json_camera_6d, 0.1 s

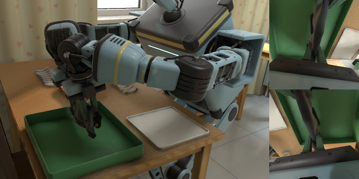R -195 32 901, 12 87 48, -85 34 -40, 14. L -132 74 809, 12 87 48, 85 -34 40, 18. Base. Camera 506, 5 -92 -40
{"right": {"position": [-0.195, 0.032, 0.901], "rotation": [0.511, 0.359, -0.781, -0.851, 0.338, -0.402], "gripper": 0.014}, "left": {"position": [-0.132, 0.074, 0.809], "rotation": [-0.510, -0.361, 0.781, 0.852, -0.336, 0.401], "gripper": 0.018}, "base": [0.000, 0.000, 0.000]}

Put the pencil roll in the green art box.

{"right": {"position": [-0.207, 0.043, 0.895], "rotation": [0.511, 0.356, -0.782, -0.847, 0.361, -0.390], "gripper": 0.014}, "left": {"position": [-0.144, 0.084, 0.803], "rotation": [-0.518, -0.356, 0.778, 0.844, -0.362, 0.396], "gripper": 0.017}, "base": [0.000, 0.000, 0.000]}
